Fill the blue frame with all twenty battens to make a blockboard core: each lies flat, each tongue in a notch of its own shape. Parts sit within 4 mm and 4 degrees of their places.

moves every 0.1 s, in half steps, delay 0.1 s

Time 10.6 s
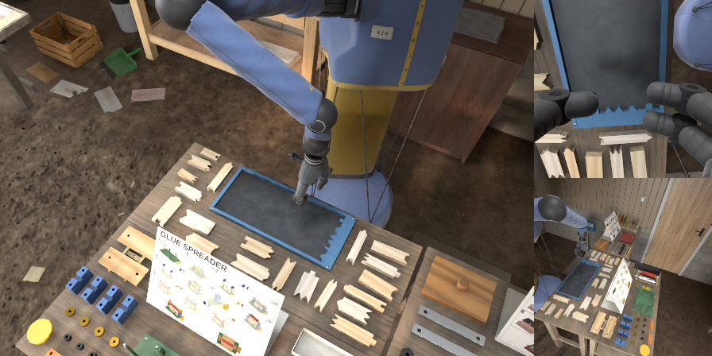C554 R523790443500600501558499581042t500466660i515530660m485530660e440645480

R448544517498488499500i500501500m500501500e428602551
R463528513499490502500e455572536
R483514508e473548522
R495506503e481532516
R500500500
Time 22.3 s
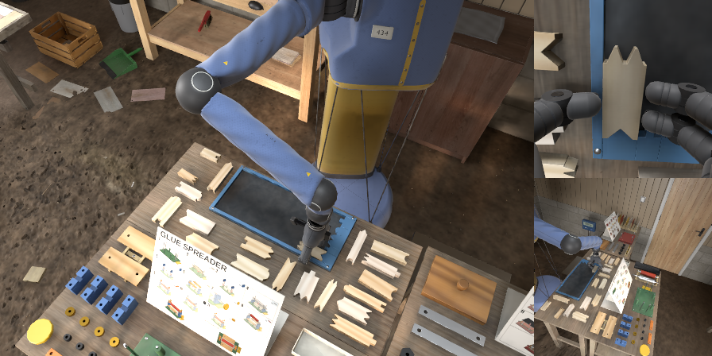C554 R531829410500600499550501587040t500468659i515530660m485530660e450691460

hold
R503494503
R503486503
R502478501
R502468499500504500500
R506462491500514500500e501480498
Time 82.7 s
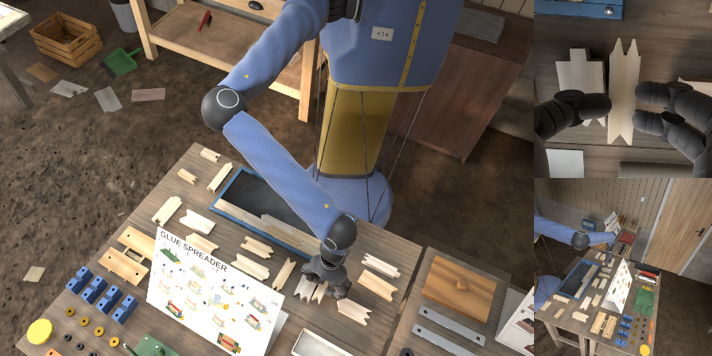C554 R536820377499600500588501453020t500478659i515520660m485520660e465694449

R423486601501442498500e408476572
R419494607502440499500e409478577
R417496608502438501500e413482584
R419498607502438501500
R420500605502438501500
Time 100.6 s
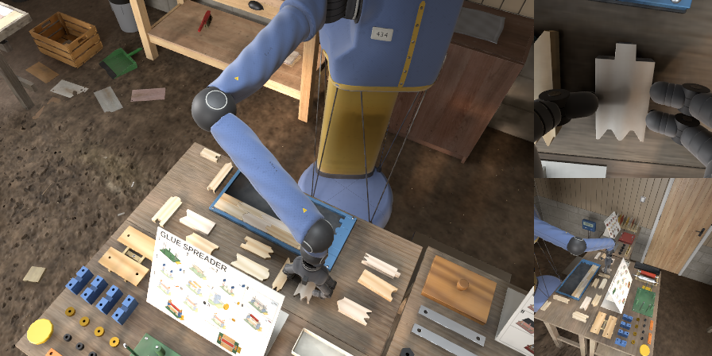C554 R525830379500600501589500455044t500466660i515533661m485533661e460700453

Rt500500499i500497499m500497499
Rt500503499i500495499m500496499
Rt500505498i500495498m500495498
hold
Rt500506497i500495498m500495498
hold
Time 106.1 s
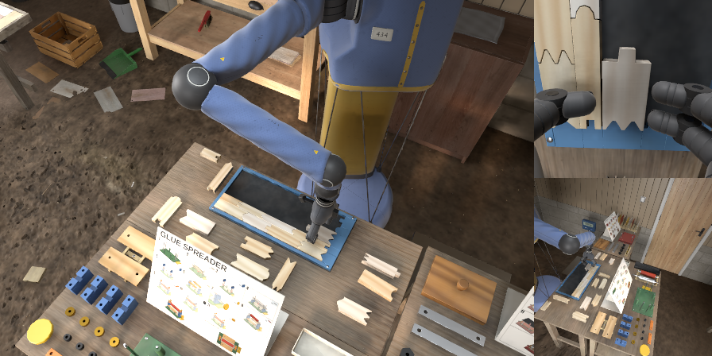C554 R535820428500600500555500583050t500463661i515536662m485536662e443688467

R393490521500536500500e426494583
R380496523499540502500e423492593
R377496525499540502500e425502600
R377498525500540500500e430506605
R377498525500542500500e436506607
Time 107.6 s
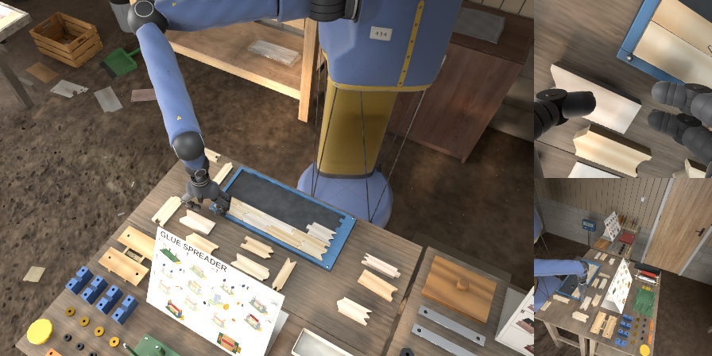C554 R436819446501600500599499486050t500463661i515536662m485536662e404689540

R390508522499538502500
R399508520499534504500
R421504516499526504500
R442502513499520502500
R465500507499512502500
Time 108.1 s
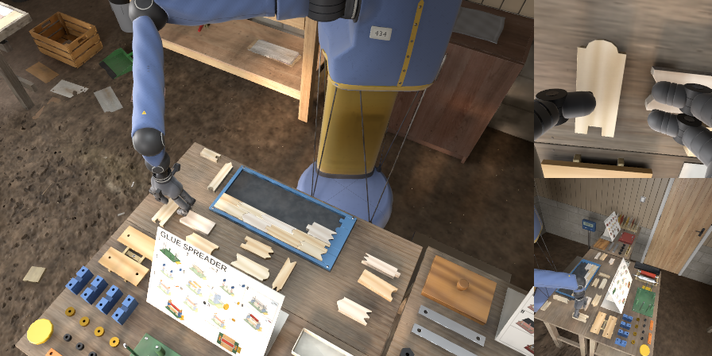C554 R406822452500600500589500454050t500463661i515536662m485536662e403691551

R482498504499506502500
hold
hold
R501496502
hold
hold
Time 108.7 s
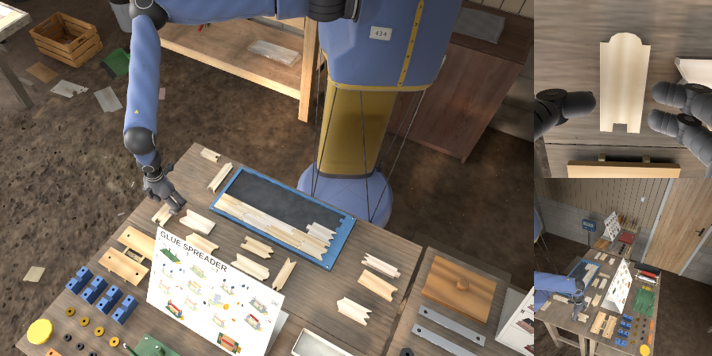C554 R401822452500600500585500448050t500463661i515536662m485536662e402691552

R501504502
R501512502
R504520501
R504522501
R502520501
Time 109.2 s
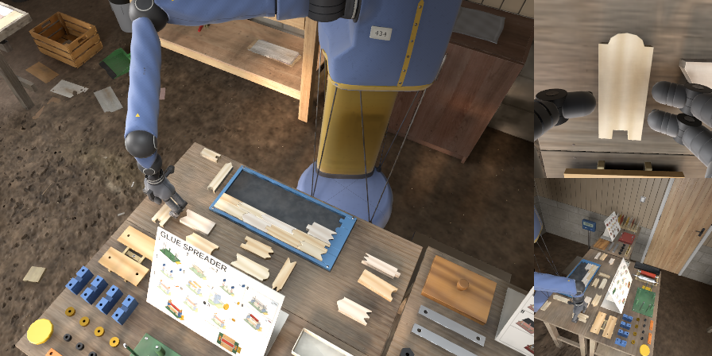C554 R401827452500600500585500448050t500463661i515536662m485536662e403692550

R501516502
R503508503500500500500
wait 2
R502496501
hold
Rt500505498i500495498m500495498
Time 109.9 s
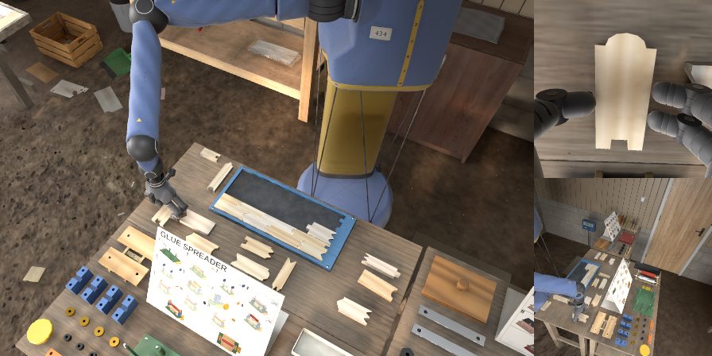C554 R401830452500600500585500448050t500463661i515536662m485536662e403692549

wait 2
Rt500498500i500499499m500499499
Rt500500499i500497499m500497499
R501496502t500503499i500495499m500495499
Rt500506498i500495498m500495498
hold
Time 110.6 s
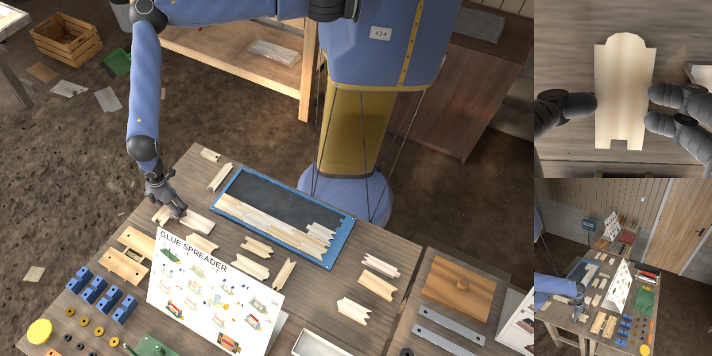C554 R401830452500600500585500448044t500465659i515531660m485531660e403692549

Ri500495498m500495498
hold
R501494502
R501490502
R504482501
R504474501
R506468500500498500500
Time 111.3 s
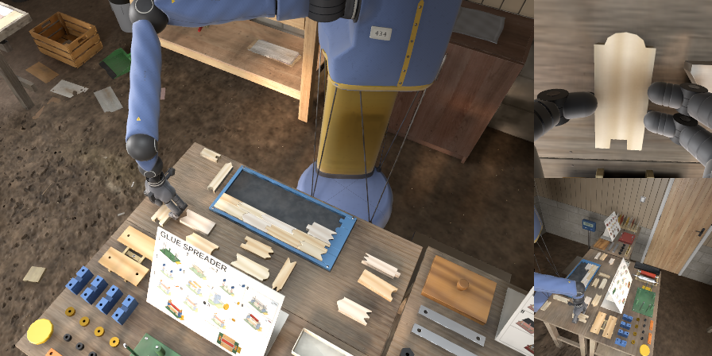C554 R401828453500600500585500448044t500464659i515531660m485531660e403692550

R512466501500496500500
R532466498500488500500
R561468496500476500500
R591472494500464500500
R612480493502456501500
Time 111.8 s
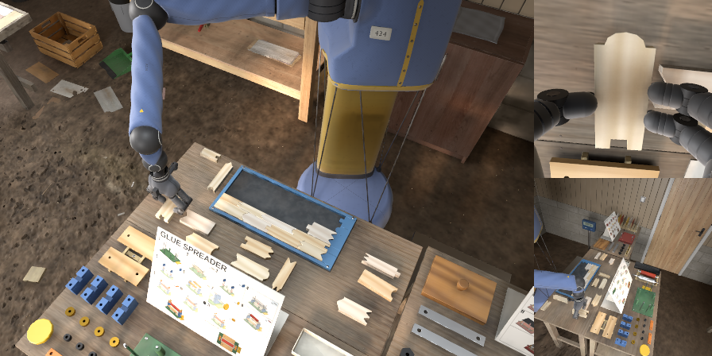C554 R410820451500600499592500461044t500464659i515531660m485531660e403691551

R625486490502450501500e503490457
R629494489500448500500e506488448
R631496490501448498500e507490442
R629498491501450498500e513496437
R629496489501448498500e515496429
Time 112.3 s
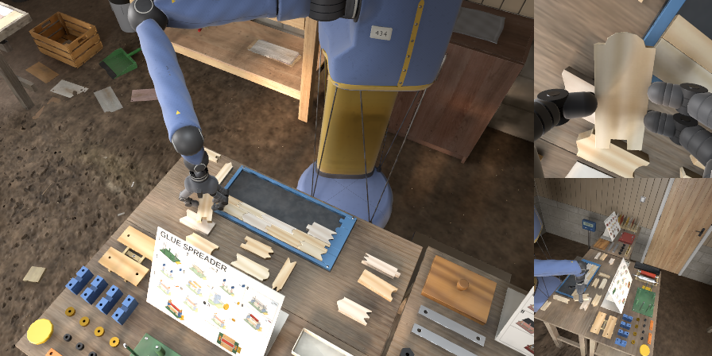C554 R445818448499600500600501508044t500465659i515531660m485531660e405689537

R628498493501448498500e519498422
R629498491501448498500e525496416
R631500492501448498500e531494407
R629504491501448498500
R627508491501450498500
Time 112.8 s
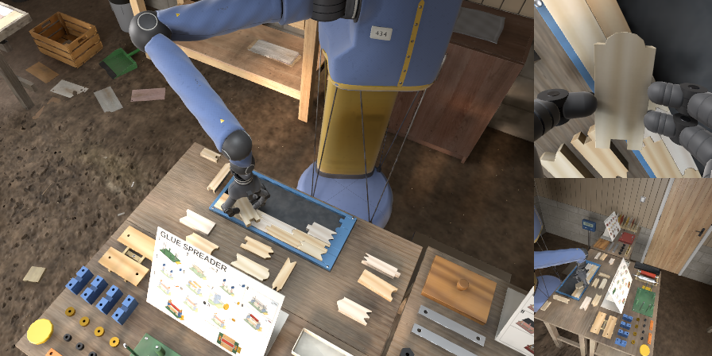C554 R477818446499600500586501551044t500465659i515531660m485531660e411687517

R619510491501454498500
R603510493501458498500e545506417
R586508494501464498500e540502428
R565504497500474500500e531504448
R541502501498484499500e516506473
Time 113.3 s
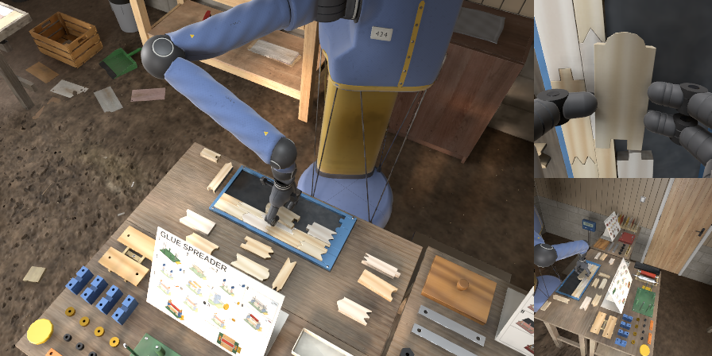C554 R509822443499600500555501584044t500465659i515531660m485531660e426689488

R520500501e505502491
R508498502501498498500
R504494499
hold
hold
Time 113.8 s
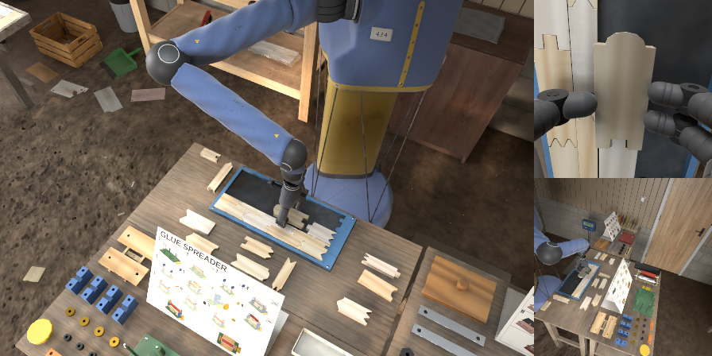C554 R513822442500600500550500587044t500465659i515531660m485531660e427689486

hold
R503500503
R505504503
R506512502
R504518501
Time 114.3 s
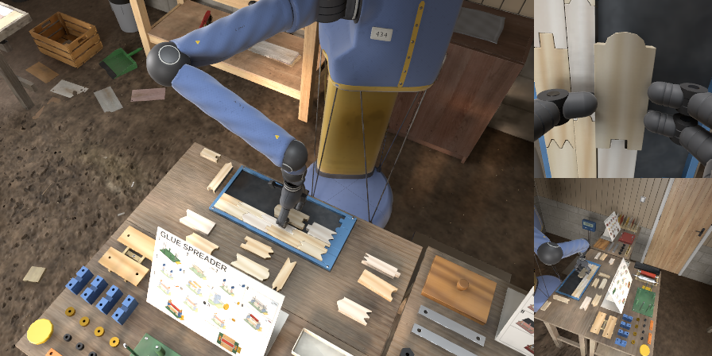C554 R514824442500600500550500586044t500465659i515531660m485531660e427689485

R502516501
R502512501
R504506499
R507502498
R507498498
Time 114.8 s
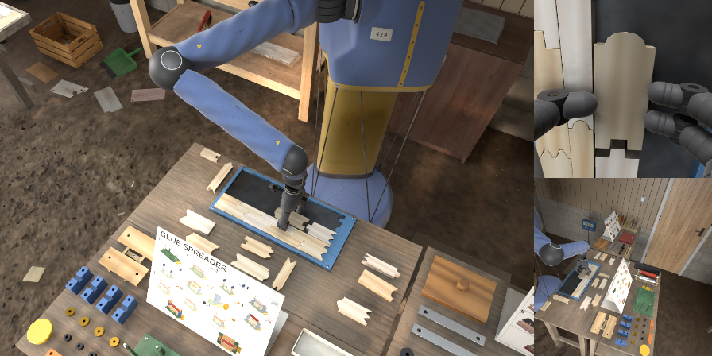C554 R514828442500600500550500586044t500465659i515531660m485531660e429692484

R509496498
R512496495
R514498493
R514498493
R512496495
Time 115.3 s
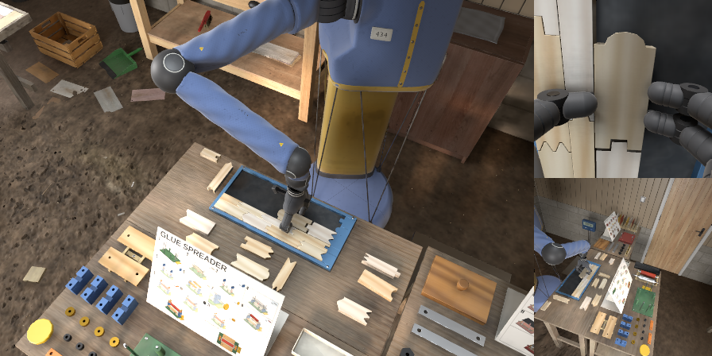C554 R517828440500600500550500586044t500465659i515531660m485531660e430692482

hold
hold
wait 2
Rt500505498i500496499m500496499
Rt500502500i500499500m500499500
Rt500499501i500501500m500501500
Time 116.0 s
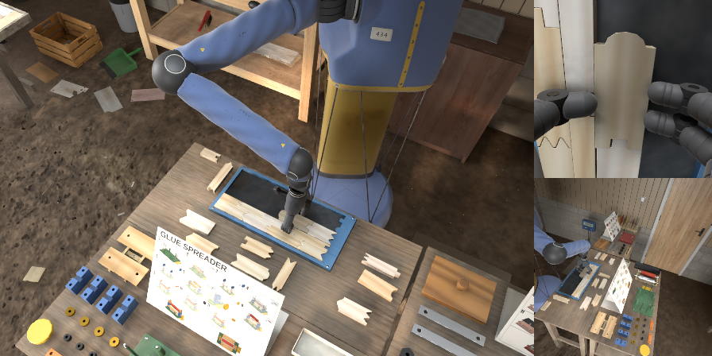C554 R517828440500600500550500586044t500465659i515531660m485531660e431692480

Rt500498504i500502500m500502500
Rt500498503
Rt500499501i500504502m500504502
Ri500503502m500503502
hold
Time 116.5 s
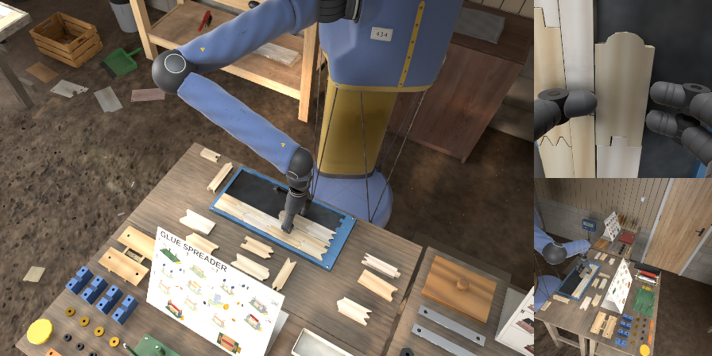C554 R517828440500600500550500586049t500464661i515535662m485535662e431692480

Rt500498500
R501490502
R499480502t500498500
R494468498t500500499
R485462496
R459466491e474480534
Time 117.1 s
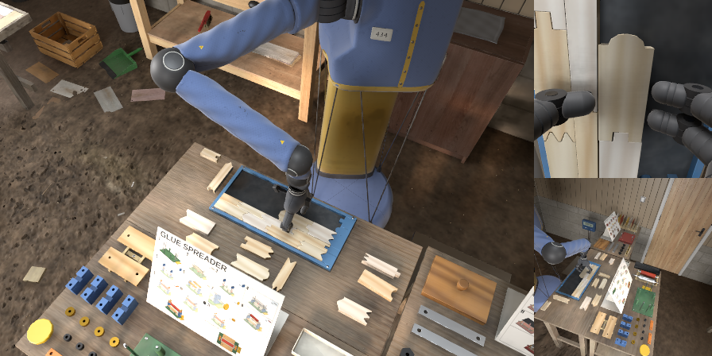C554 R516823439500600499550501586050t500463661i515536662m485536662e429689483

R431474481e466482549
R403486474e457490565
R386496471e459496568
R378496469e461500568
R376496467e467496560
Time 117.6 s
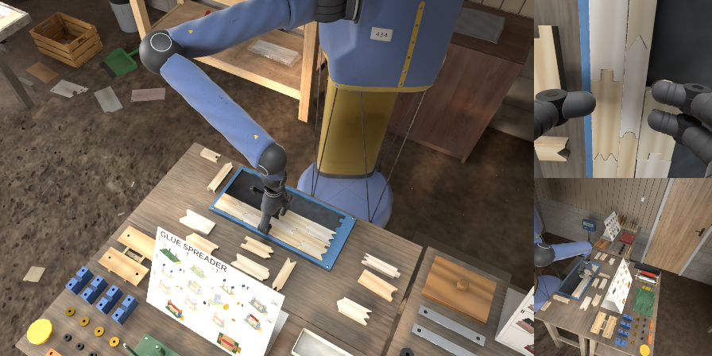C554 R491819432500600500550500587050t500463660i515536662m485536662e418686500

R376500467e474502551
R378502467e481504540
R378504467e485502531
R380504468e490502522
R389508472e494508513
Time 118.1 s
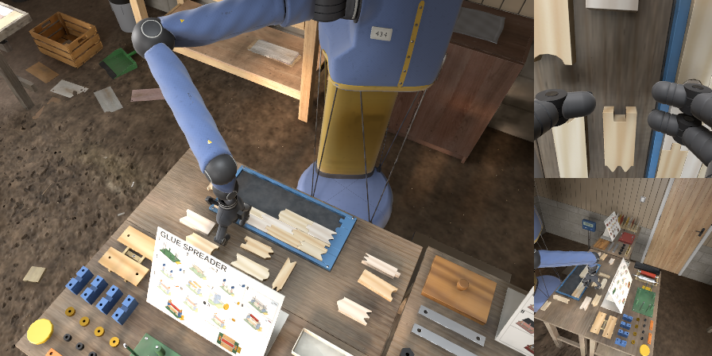C554 R460820424501600500550499587050t500463660i515536662m485536662e414686510

R409508477e497506505
R432504482e498502499
R452502487
R475500493
R490498497
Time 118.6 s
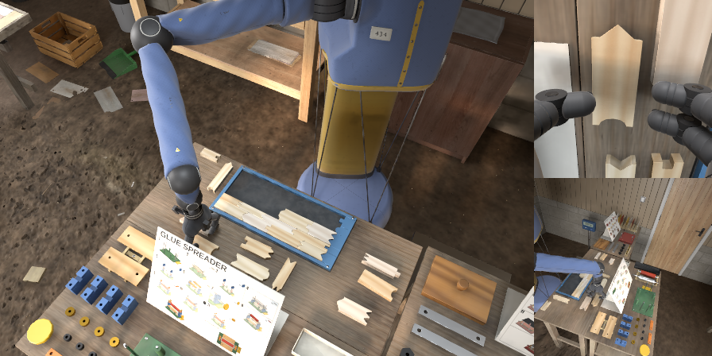C554 R435823417500600500550500586050t500463660i515536662m485536662e413686512

hold
hold
hold
R502502501
R502510501
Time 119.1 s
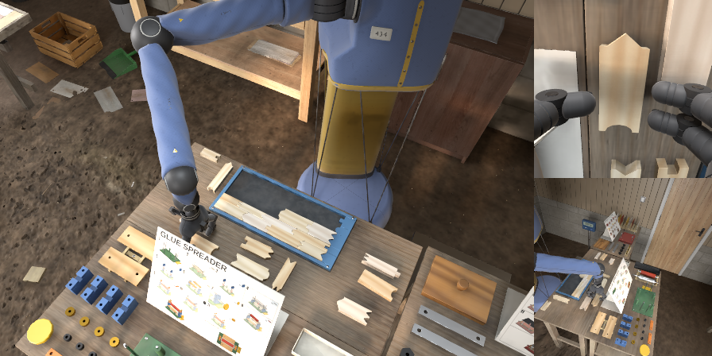C554 R434823417500600500550500586050t500463660i515536662m485536662e413687511

R504518501500502500500
R504522501
R501520502
R501514502
R501508502
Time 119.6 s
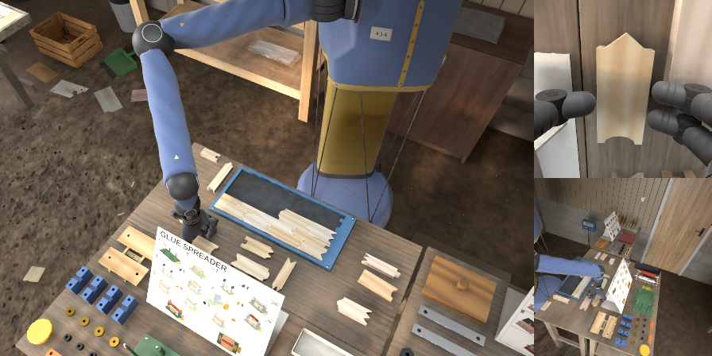C554 R434829417500600500551500586050t500463660i515536662m485536662e414689509

R503502503
hold
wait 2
Rt500505498i500495498m500495498
hold
Rt500504499
